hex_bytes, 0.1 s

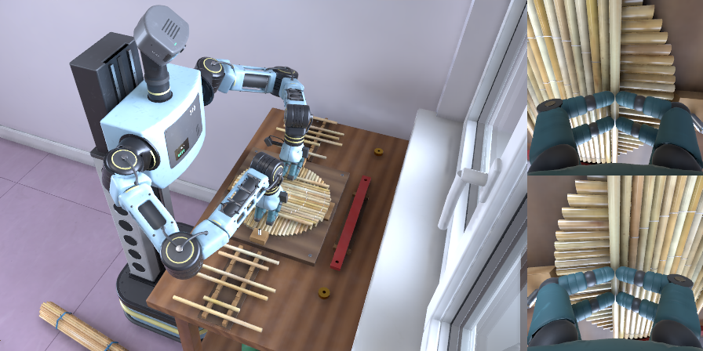R 28 1035 896, 7 98 16, 37 -17 91, 1, tips 19 -8 108, 19 8 109, -19 8 109, -19 -8 109. L 86 1035 1043, -7 98 -16, 37 18 91, 1, tips 19 8 109, 19 -9 109, -19 -9 109, -19 8 108. Base. Camera 1048, 0 70 71, 100 -1 0

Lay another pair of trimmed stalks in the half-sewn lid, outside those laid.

800800800800800800FFF8007E880F80082781C80082D8208007D4827800800800800800800FFF80081880E8007E081A8007E081A800825820800800800
